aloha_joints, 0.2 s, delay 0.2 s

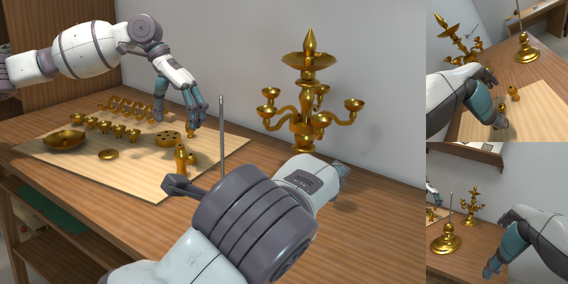R joints 28 45 34 112 85 -79 -9, 602 -497 277, 29 43 -86, 88 23 41, 119, tips 21 -14 152, 30 130 154, 6 130 155. L joints 77 43 -43 89 86 -76 -28, 771 200 147, -9 -8 -99, -48 88 -3, 94, tips 21 0 153, 33 -115 155, 9 -115 155. Torso joints 468. Base. Camera 236 -939 664, 44 79 -42, 86 -50 -3
[1.337, 0.749, -0.746, 1.555, 1.504, -1.328, -0.489, 0.79, 0.021, 0.000, 0.153, 0.033, -0.115, 0.155, 0.009, -0.115, 0.155, 0.488, 0.777, 0.602, 1.959, 1.482, -1.372, -0.155, 1.00, 0.021, -0.014, 0.152, 0.030, 0.130, 0.154, 0.006, 0.130, 0.155, 0.468, 0.000, 0.000, 0.000]

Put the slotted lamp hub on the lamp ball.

[1.289, 0.826, -0.706, 1.412, 1.533, -1.286, -0.751, 0.79, 0.021, -0.001, 0.153, 0.033, -0.115, 0.155, 0.009, -0.115, 0.155, 0.486, 0.776, 0.600, 1.957, 1.480, -1.372, -0.157, 1.00, 0.021, -0.014, 0.152, 0.030, 0.130, 0.154, 0.006, 0.130, 0.155, 0.470, 0.000, 0.000, 0.000]
